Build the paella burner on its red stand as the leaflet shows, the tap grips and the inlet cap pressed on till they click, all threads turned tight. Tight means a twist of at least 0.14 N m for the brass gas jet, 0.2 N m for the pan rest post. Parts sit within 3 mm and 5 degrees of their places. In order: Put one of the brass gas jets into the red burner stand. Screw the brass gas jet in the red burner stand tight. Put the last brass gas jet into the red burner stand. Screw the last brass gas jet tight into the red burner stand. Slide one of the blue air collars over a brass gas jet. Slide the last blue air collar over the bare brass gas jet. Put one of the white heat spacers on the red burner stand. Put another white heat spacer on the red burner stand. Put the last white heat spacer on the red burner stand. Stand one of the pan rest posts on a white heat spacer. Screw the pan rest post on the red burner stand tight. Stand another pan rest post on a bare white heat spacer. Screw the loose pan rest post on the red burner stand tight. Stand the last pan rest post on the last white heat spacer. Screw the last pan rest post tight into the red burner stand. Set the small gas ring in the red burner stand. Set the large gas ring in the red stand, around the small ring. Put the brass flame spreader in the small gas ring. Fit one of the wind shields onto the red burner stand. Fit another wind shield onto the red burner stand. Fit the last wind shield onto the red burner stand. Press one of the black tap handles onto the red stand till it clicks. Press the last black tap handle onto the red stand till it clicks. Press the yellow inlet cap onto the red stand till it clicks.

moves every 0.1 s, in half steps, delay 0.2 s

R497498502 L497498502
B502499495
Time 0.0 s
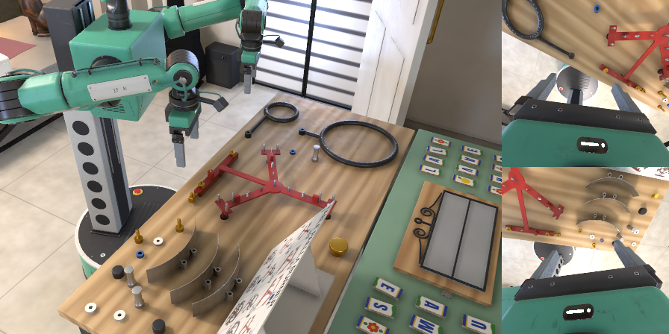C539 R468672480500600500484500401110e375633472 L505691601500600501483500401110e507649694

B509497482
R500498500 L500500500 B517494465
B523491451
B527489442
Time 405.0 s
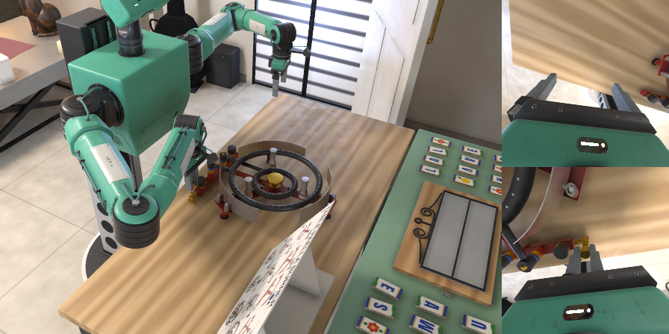C539 R462739523500600499452499412017e442686433 L534715640500600500469500405110e488675720

hold
hold
hold
hold
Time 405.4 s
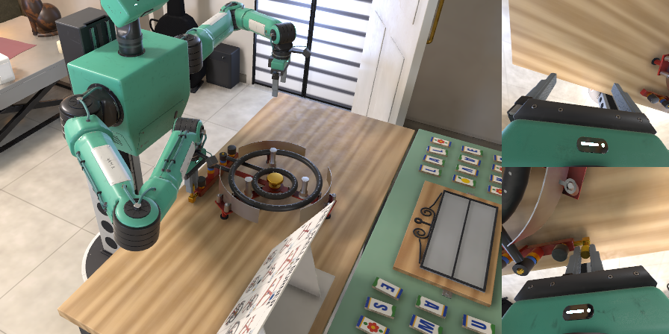C539 R462741523500600499452500412017e442688433 L534715640500600500469500405110e488675720

R496498497
hold
R496498497
hold
hold
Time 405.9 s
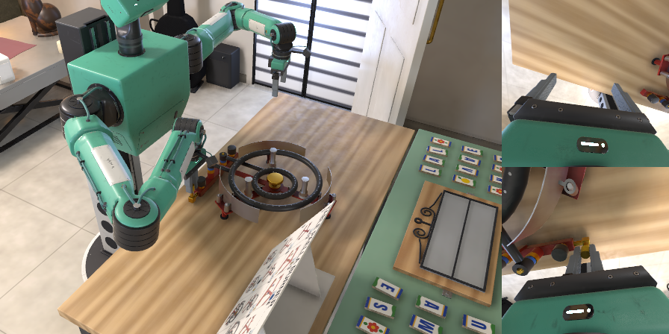C539 R462741523500600499452500412017e442688433 L534715640500600500469500405110e488675720

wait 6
R497500499
R496504497
R496506497
R497506499
R497508499
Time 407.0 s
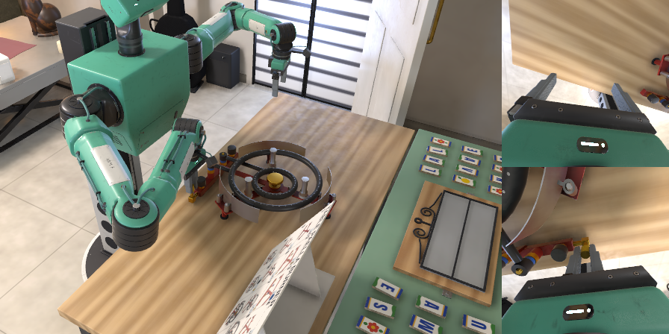C539 R461742522500600499452499412017e441689433 L534715640500600500469500405110e488675720

R497508499
R497508499
R497508499
R497508499
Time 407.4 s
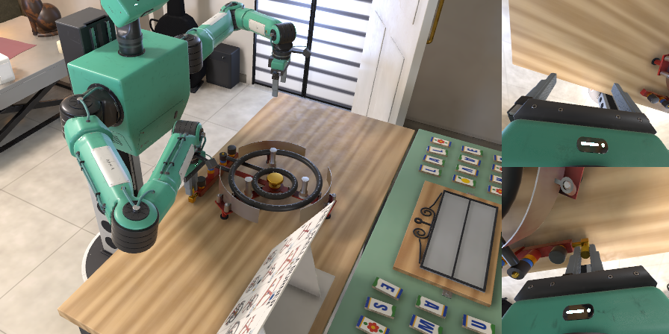C539 R461743522500600499452499412017e441690433 L534715640500600500469500405110e488675720

R498508501
R498508501
R497508499
R497506499
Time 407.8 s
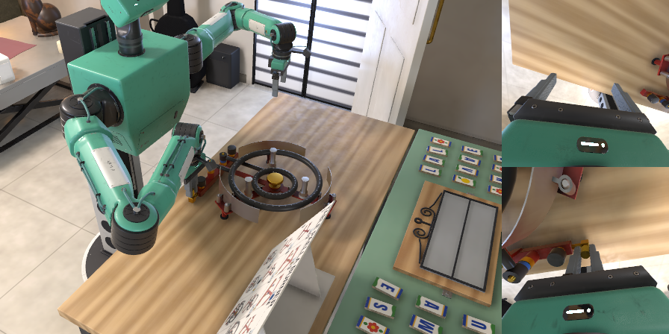C539 R461746522500600499452499412017e441691433 L534715640500600500469500405110e488675720

R497504499
hold
hold
hold
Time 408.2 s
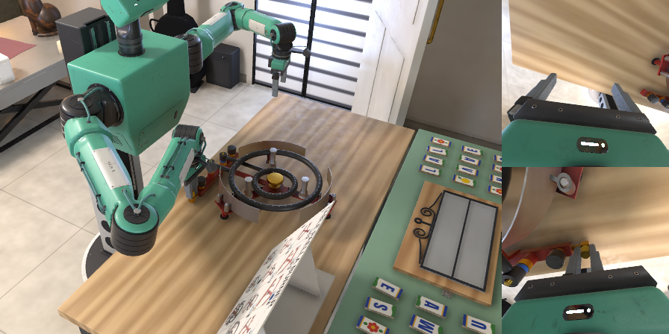C539 R461747522500600499452499412017e440692433 L534715640500600500469500405110e488675720

R497502499
R497506499
R497508499
R497512499
R497514499
R497518499
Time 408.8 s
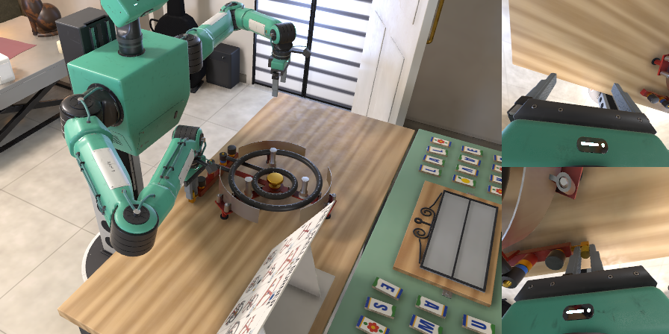C539 R461747522500600499452500412017e440693433 L534715640500600500469500405110e488675720

hold
hold
hold
R497504499
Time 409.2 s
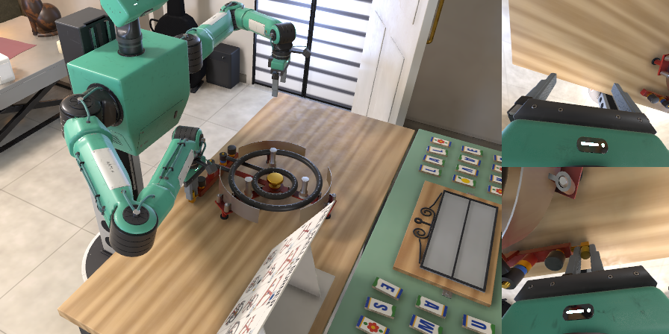C539 R461748522500600499452500412017e440693433 L534715640500600500469500405110e488675720

R497494499
R497492499
hold
hold
hold
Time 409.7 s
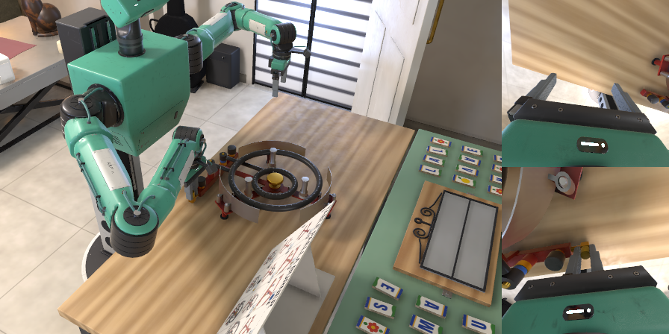C539 R461748522500600500452500412017e440693433 L534715640500600500469500405110e488675720

hold
R497498499
hold
R497498499500500500500
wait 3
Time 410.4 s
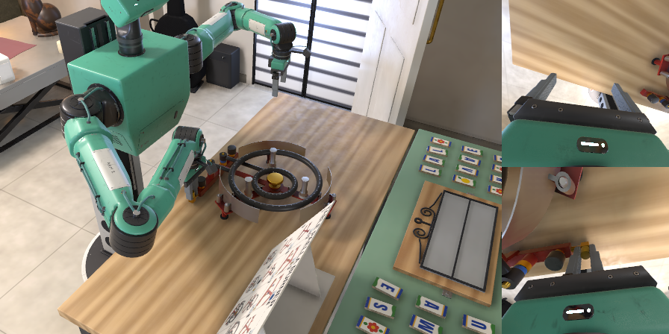C539 R461748522500600500452500412017e440693432 L534715640500600500469500405110e488675720

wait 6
R497498499500500500511
hold
hold
hold
hold
hold
R497472499
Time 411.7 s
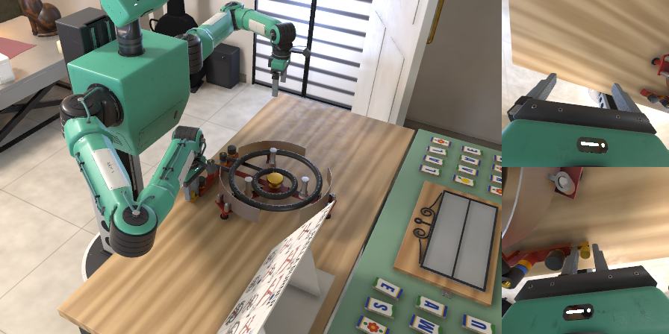C539 R461748522500600500452500412028e440693432 L534715640500600500469500405110e488675720

R497444499
R499424498
R497414490500500500532
R496422463
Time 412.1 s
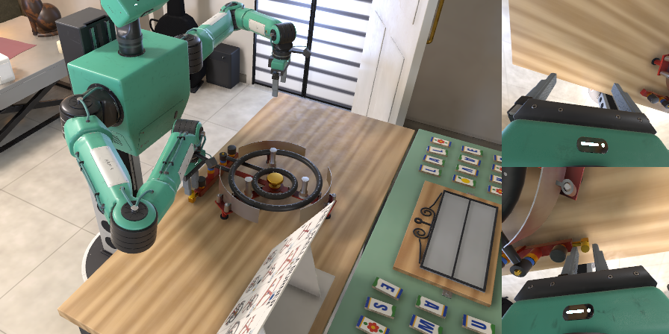C539 R462737522500600500452500412028e441686432 L534715640500600500469500405110e488675720

R497436436
R496456416
R495474407
R496486404
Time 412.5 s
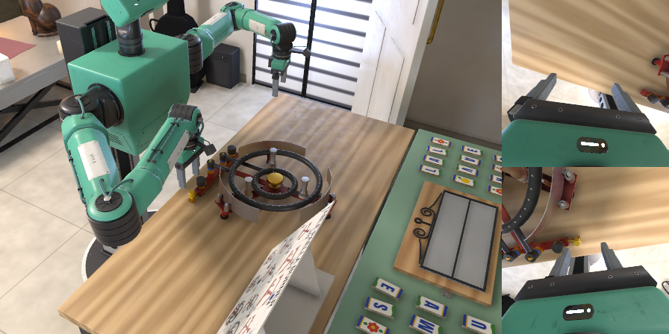C539 R461724512501600500453500412060e432678427 L534715640500600500469500405110e488675720

R496490404
R495492412
R496494420
R497496440498502501500
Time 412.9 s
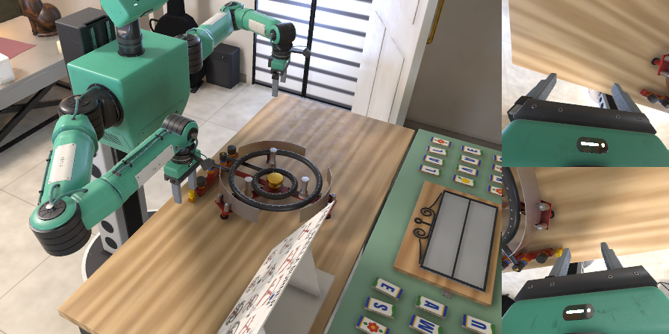C539 R461721491501600500453501412060e407677419 L534715640500600500469500405110e488675720

R498496458
R499496478
R499498494500500500500
hold
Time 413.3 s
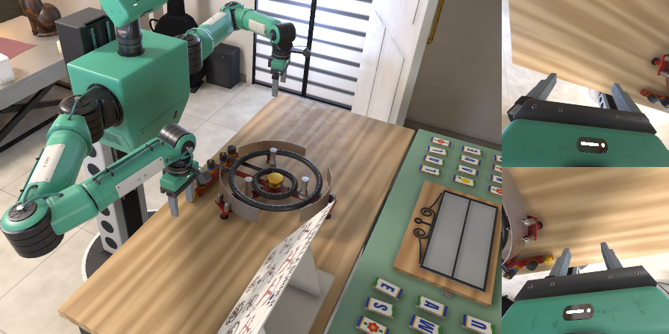C539 R461720479500600500452500412060e393677417 L534715640500600500469500405110e488675720

hold
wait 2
R497500504
hold
hold
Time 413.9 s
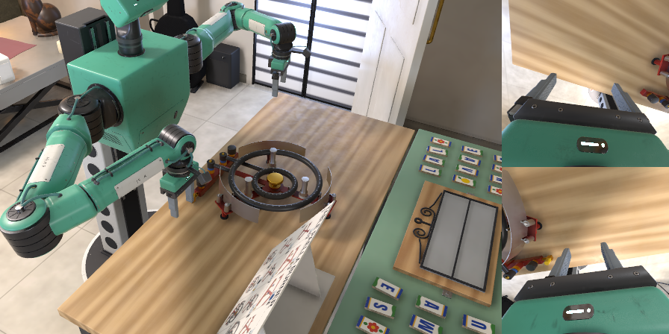C539 R461720479500600500452500412060e393677417 L534715640500600500469500405110e488675720

hold
hold
hold
hold
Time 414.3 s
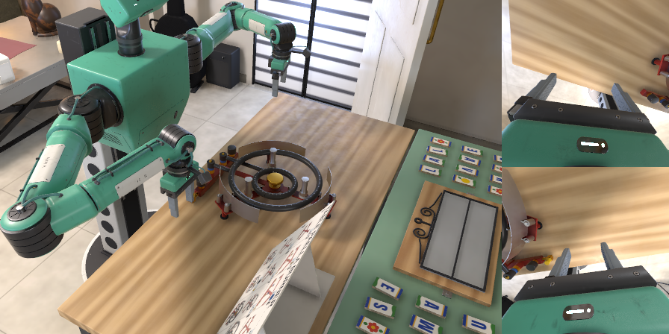C539 R461720479500600500452500412060e393677417 L534715640500600500469500405110e488675720

hold
hold
hold
hold
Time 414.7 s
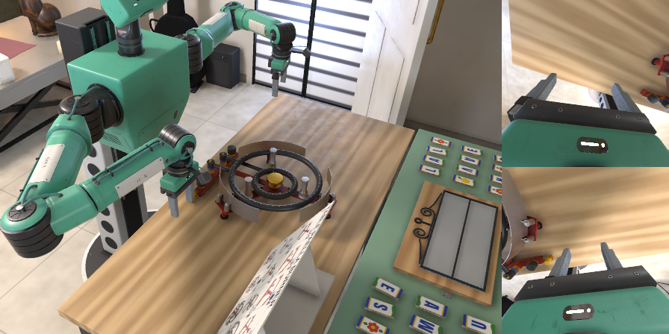C539 R461720479500600500452500412060e393677417 L534715640500600500469500405110e488675720

done
